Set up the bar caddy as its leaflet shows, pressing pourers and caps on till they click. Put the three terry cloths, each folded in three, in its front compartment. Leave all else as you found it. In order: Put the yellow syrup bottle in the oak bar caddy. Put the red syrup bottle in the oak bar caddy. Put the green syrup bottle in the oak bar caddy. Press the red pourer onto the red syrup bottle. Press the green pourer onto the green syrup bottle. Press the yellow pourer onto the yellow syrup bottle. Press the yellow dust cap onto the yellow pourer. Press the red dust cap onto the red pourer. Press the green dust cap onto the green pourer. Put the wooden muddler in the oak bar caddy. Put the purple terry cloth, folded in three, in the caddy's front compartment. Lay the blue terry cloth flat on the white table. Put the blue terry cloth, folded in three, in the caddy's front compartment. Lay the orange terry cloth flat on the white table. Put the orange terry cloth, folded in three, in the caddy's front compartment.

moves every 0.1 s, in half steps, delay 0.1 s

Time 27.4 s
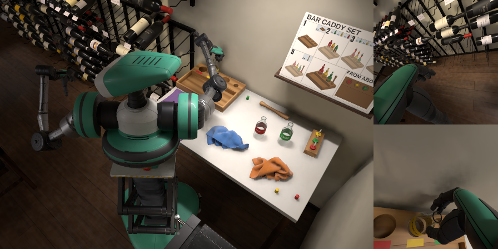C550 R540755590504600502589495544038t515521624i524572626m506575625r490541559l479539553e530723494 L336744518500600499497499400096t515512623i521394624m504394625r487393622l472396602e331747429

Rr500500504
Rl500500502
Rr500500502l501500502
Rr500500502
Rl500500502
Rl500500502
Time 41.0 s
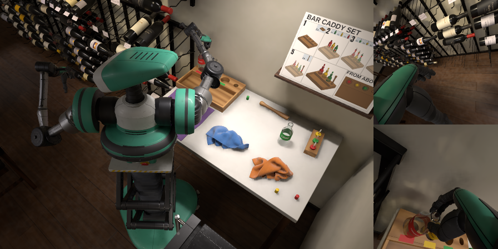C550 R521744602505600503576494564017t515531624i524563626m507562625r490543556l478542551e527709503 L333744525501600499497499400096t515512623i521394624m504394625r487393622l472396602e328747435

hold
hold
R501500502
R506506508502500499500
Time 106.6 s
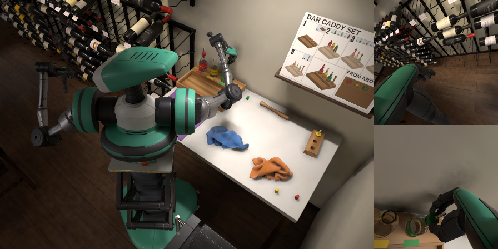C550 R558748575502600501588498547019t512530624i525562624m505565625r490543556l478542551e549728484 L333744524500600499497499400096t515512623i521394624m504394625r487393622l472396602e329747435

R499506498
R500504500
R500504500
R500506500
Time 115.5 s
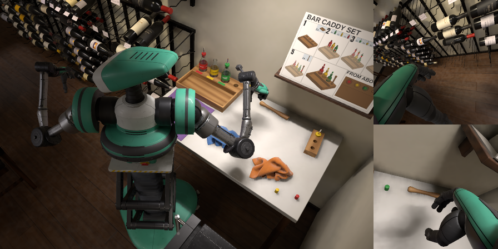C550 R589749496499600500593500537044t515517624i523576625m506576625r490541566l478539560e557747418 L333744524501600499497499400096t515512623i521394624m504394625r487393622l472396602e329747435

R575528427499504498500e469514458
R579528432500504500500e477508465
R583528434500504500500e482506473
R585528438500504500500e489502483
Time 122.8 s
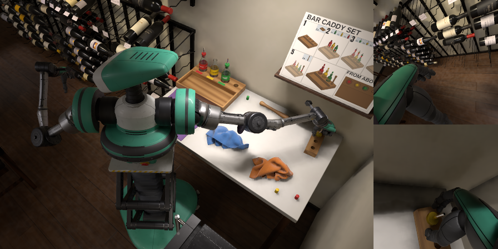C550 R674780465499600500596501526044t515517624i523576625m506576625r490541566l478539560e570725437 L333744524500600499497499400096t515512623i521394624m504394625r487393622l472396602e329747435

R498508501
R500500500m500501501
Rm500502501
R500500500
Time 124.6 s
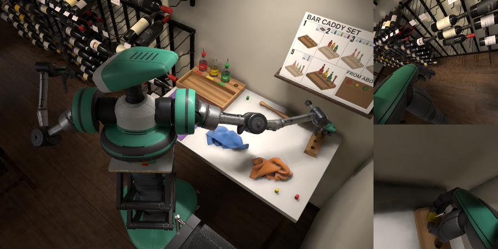C550 R674780465499600500596501526019t516531623i524565625m506566625r490541563l479539557e570725436 L333744524500600499497499400096t515512623i521394624m504394625r487393622l472396602e329747435

Rr500500497l500500498
Rl500500498
R500498500r500501497l500501498
R500492500
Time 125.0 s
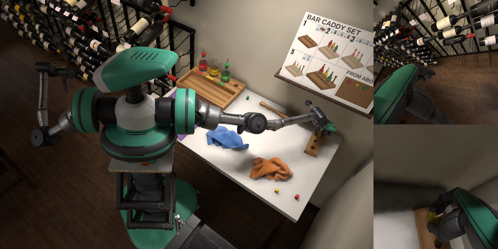C550 R674780465499600500596501526019t516531624i525564625m506565625r490540560l479540554e570725436 L333744524500600499497499400096t515512623i521394624m504394625r487393622l472396602e329747435

R500484500r500501498l500501498
R500478500
R500476500r500501498
R500474500
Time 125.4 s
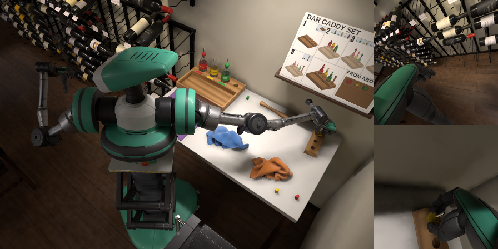C550 R674777465499600500596501526019t516531624i525564625m506565625r490541557l478541552e570725435 L333744524500600499497499400096t515512623i521394624m504394625r487393622l472396602e329747435

R500474500
R501478497
R500482500
R500490500
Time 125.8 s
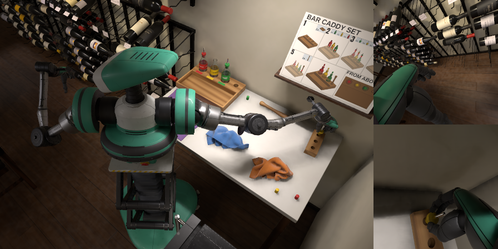C550 R674772465499600500597501526019t516531624i525564625m506565625r490542556l478541551e570724434 L333744524500600499497499400096t515512623i521394624m504394625r487393622l472396602e329747435

hold
hold
R496500500
R479498490501500502500
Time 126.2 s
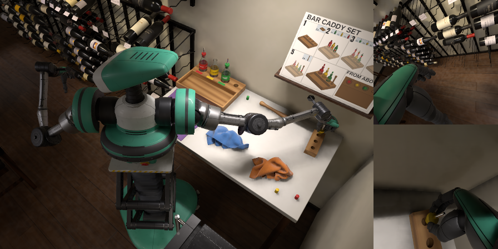C550 R674771465499600500597501526019t516531624i525564625m506565625r490542556l478541551e570724434 L333744524500600499497499400096t515512623i521394624m504394625r487393622l472396602e329747435

R463494476
R452490469500500500500
R446488470
R444488475
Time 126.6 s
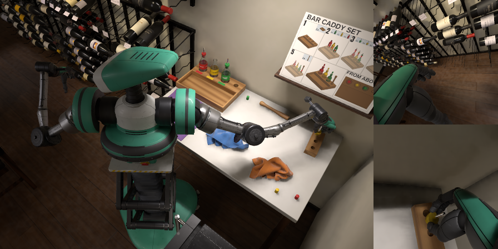C550 R667770461499600500596501526019t516530624i525564625m506565625r490542556l478541551e566733424 L333744524500600499497499400096t515512623i521394624m504394625r487393622l472396602e329747435

R443486478
R437482483501496502500
R430478491501494502500
R423476499498494501500
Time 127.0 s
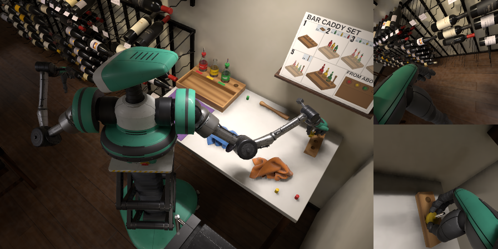C550 R655767456500600500596500527019t516530624i525564625m506565625r490542556l478541551e558743414 L333744524500600499497499400096t515512623i521394624m504394625r487393622l472396602e329747435

R418474507498494501500
R413472516501494502500e467524472
R413470523501494502500e472518476
R414468529499494503500i496480492r499501499l500501499
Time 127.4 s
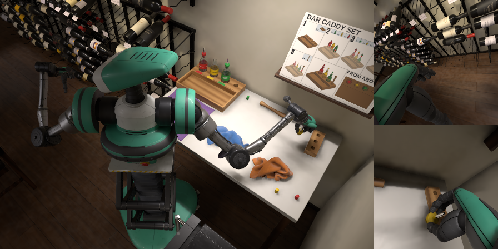C550 R638761457501600500595499530019t516530624i525564625m506565625r490542556l478541551e550750408 L333744524500600499497499400096t515512623i521394624m504394625r487393622l472396602e329747435

R416468537499494503500
R421470543501492502500
R428470549
R429468555501494502500
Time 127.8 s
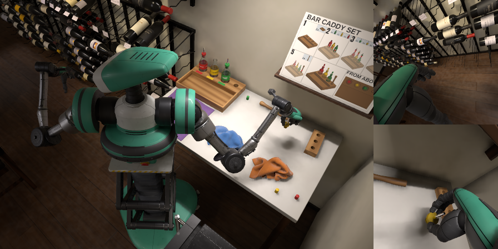C550 R620755464501600500594499534019t516530624i524564625m506565625r490543555l478542550e546753405 L333744524500600499497499400096t515512623i521394624m504394625r487393622l472396602e329747435

R430466561499494503500
R429466566499494503500
R428466569501494502500e525486523
R427468572500494500500e529480525
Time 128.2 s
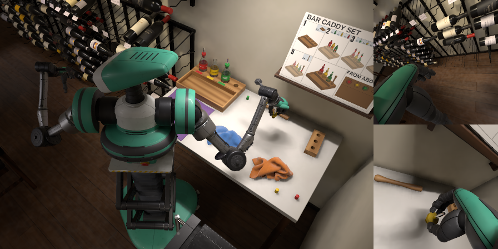C550 R605749476501600500593499538019t516530624i524564625m506565625r490543555l478542550e548753408 L333744524500600499497499400096t515512623i521394624m504394625r487393622l472396602e329747435

R427470576500494500500e535476533
R428472578500494500500
R431474579500494500500e547458539
R431478581e552440534
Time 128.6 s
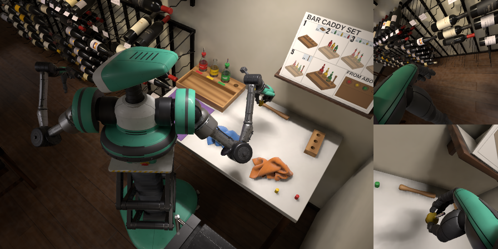C550 R590743491502600501591498541019t516530624i524564625m506565625r490543555l478542550e555748415 L333744524500600499497499400096t515512623i521394624m504394625r487393622l472396602e329747435

R433484580501496502500e547438543
R434486582501494502500e543438552
R436490585501494502500e539430558
R435492588503496501500e538414559
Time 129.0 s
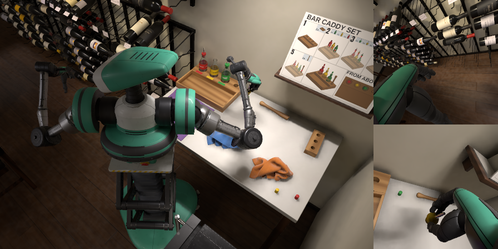C550 R575739508502600500590498544019t516530624i524564625m506565625r490543555l478542550e565735424 L333744524500600499497499400096t515512623i521394624m504394625r487393622l472396602e329747435

R433492589503496501500e534386561
R433492589502496499500
R437490587502496499500
R440490585e479324572
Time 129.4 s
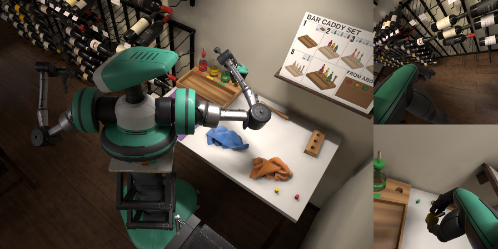C550 R561738527503600501588497547019t516530624i524564625m506565625r490543555l478542550e572709438 L333744524500600499497499400096t515512623i521394624m504394625r487393622l472396602e329747435

R440492583504496503500e457366583
R438494584e451406584
R443492581504496503500e449434583
R446494578503496501500
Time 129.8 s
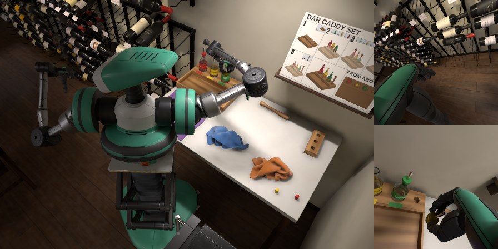C550 R548738544503600501587497549019t516530624i524564625m506565625r490543555l478542550e565678455 L333744524500600499497499400096t515512623i521394624m504394625r487393622l472396602e329747435

R450496573503494501500
R454496567
R458496562503496501500
R464496557503496501500
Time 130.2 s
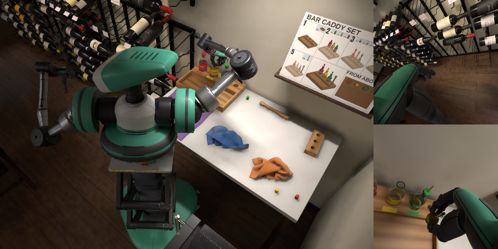C550 R537737559503600501586497552019t516530624i524564625m506565625r490543555l478542550e554670470 L333744524500600499497499400096t515512623i521394624m504394625r487393622l472396602e329747435

R474498554
R490502555e478520541
R507504557e483530541
R522508560
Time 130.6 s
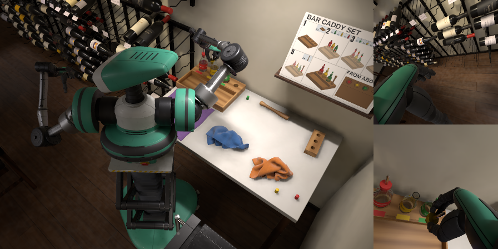C550 R532737571502600501585497553019t516530624i524564625m506565625r490543555l478542550e546671480 L333744524500600499497499400096t515512623i521394624m504394625r487393622l472396602e329747435

R530508563
R530508559
R529506551
R520504530
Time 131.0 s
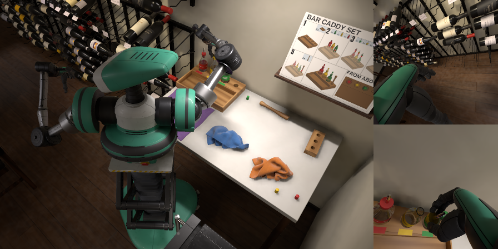C550 R537739583502600501585498553019t516530624i524564625m506565625r490543555l478542550e541676488 L333744524500600499497499400096t515512623i521394624m504394625r487393622l472396602e329747435

hold
R503498501
hold
Rt503535483i496479491m499481492
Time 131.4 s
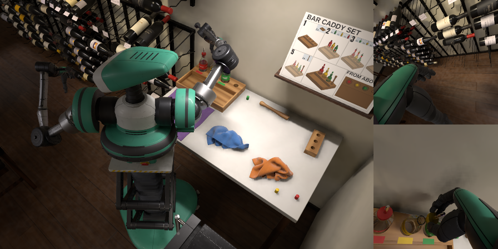C550 R539740587502600501585498553019t516530624i524564625m506565625r490543555l478542550e539678491 L333744524500600499497499400096t515512623i521394624m504394625r487393622l472396602e329747435

hold
R498502501
R497516508
R496528513
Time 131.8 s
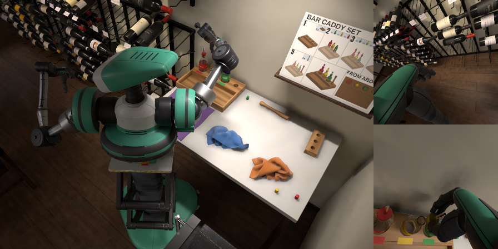C550 R539740588502600502585497553019t515530624i522564625m505565625r490543555l478542550e539678491 L333744524500600499497499400096t515512623i521394624m504394625r487393622l472396602e329747435

R497524511
hold
hold
R499498498
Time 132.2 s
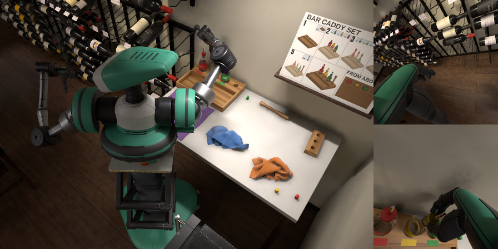C550 R538745590502600501585497553019t515530624i522564625m505565625r490543555l478542550e537680493 L333744524500600499497499400096t515512623i521394624m504394625r487393622l472396602e329747435

hold
hold
hold
R500502500
R500504500t502535484i498479492
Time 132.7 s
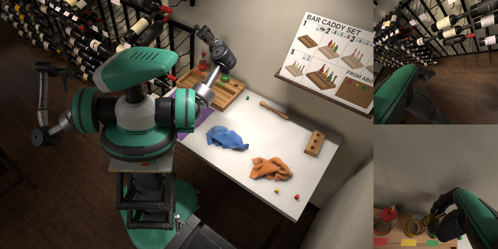C550 R538744590502600502585497553019t515530624i522564625m505565625r490543555l478542550e537680493 L333744524500600499497499400096t515512623i521394624m504394625r487393622l472396602e329747435

R500506500
R500506500
R500508500
R500508500
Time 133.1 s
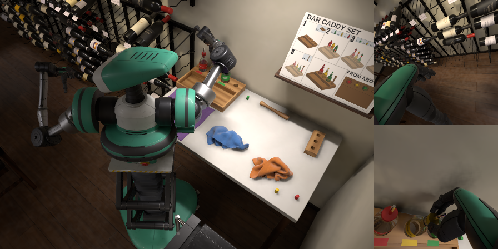C550 R538746590502600502585497553019t514530624i523564625m505565625r490543555l478542550e537681493 L333744524500600499497499400096t515512623i521394624m504394625r487393622l472396602e329747435

R500506500
R500504500
R500504500
R500506500
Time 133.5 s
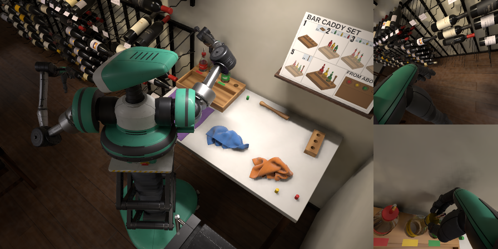C550 R538747590502600502585497553019t514530624i523564625m505565625r490543555l478542550e537681493 L333744524500600499497499400096t515512623i521394624m504394625r487393622l472396602e329747435

R500506500
R499506498
R499506498
R502506499
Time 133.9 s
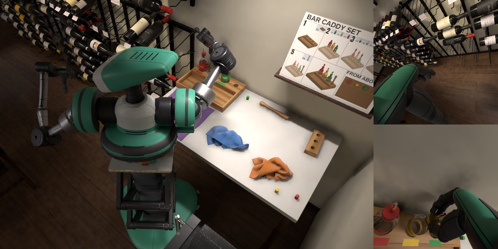C550 R538749590502600502585497553019t514530624i523564625m505565625r490543555l478542550e537682493 L333744524500600499497499400096t515512623i521394624m504394625r487393622l472396602e329747435

R500504500
R500504500
R500506500
R500506500
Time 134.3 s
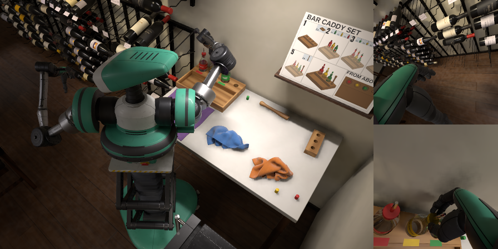C550 R538750590502600502585497553019t514530624i523564625m505565625r490543555l478542550e537682494 L333744524500600499497499400096t515512623i521394624m504394625r487393622l472396602e329747435

R500506500
R500506500
R500508500
R500510500
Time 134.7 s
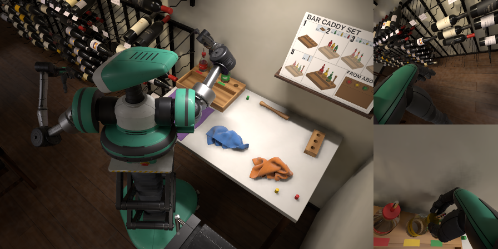C550 R538751590502600502585497553019t514530624i523564625m505565625r490543555l478542550e537682494 L333744524500600499497499400096t515512623i521394624m504394625r487393622l472396602e329747435

R501500502
R500500500t504535484m501480491
hold
hold
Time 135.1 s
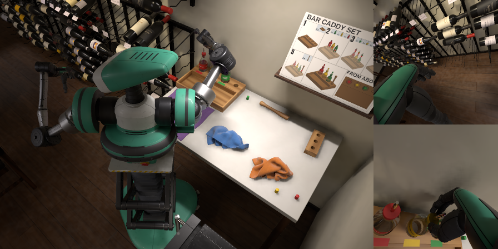C550 R538751590502600502585497553019t514530624i523563625m506565625r490543555l478542550e537682494 L333744524500600499497499400096t515512623i521394624m504394625r487393622l472396602e329747435

Rm498481492
hold
hold
R502502499t506535484m500480490
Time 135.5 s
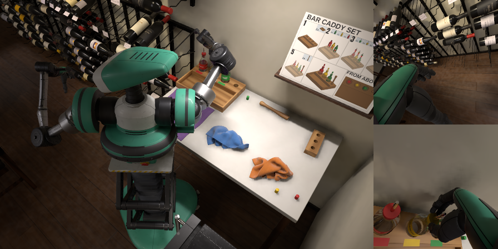C550 R538751590502600502585497553019t513530624i523563625m505565625r490543555l478542550e537682494 L333744524500600499497499400096t515512623i521394624m504394625r487393622l472396602e329747435

R502504499
R502506499
R500506500
R500508500
R500510500
hold
R500512500
R500514500
